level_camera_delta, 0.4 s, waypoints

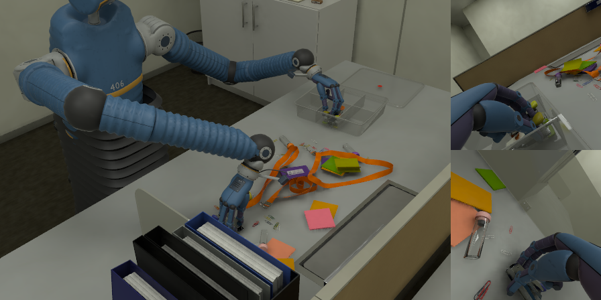R -15 1014 1099, -9 100 4, -67 -3 -74, 28, tips 15 19 144, 24 60 143, 7 64 143, -9 31 70. L 350 987 1677, 8 88 -47, -75 36 56, 21, tips 14 -23 146, 24 -60 143, 6 -58 142, -10 -36 57. Camera 1032, -3 56 82, 100 5 0

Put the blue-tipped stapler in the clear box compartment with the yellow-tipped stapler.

R500480501501500499482t500513500i499495498m499493497r500500494 L512500503513492479527t501512499i500490499m500480500r501505510
